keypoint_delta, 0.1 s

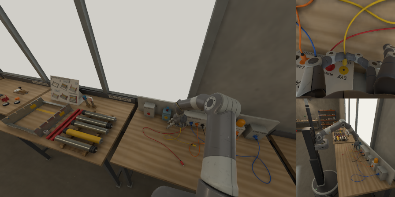R 298 851 623, 19 98 4, -96 18 21, 0, tips 0 -14 158, 30 113 166, 0 9 160, -30 112 167. Base. Camera 899, 0 64 77, 100 0 0

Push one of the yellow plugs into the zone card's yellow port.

R504495511502500497493501499t500503498i500499501m500496497r500505496 B500500500
